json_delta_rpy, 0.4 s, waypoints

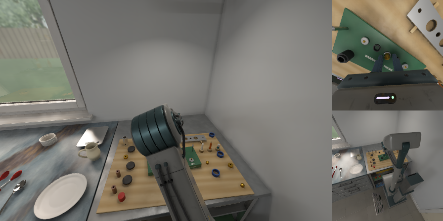R 539 23 973, 1 0 -100, 67 -74 0, 27. Base. Camera 14 137 1539, 87 -13 -48, -14 -99 0

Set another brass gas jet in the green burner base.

{"arm": {"position": {"x": -28.1, "y": -38.3, "z": 25.7}, "rotation": {"roll": -0.3, "pitch": 0.0, "yaw": 15.1}, "grip": 0.33}}
